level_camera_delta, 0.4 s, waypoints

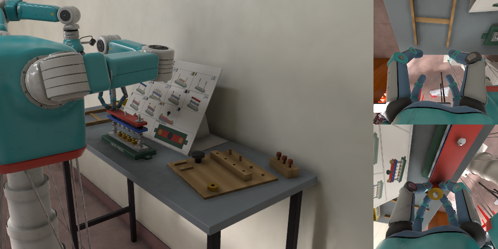R -264 376 1322, 0 100 -1, -96 -1 -27, 23, tips 0 -18 122, 17 0 122, 0 18 122, -19 0 122. L -448 288 1523, 0 100 0, 99 0 -12, 67, tips 0 40 123, 40 0 123, 0 -40 123, -41 0 123. Base. Camera 506, 0 32 95, 100 1 0

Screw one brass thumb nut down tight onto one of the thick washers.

R500499501500520499485t500518490i473500482m500471482r528500482 L500500500500500500499t500500500i501500500m500500500r500500500 B500500500
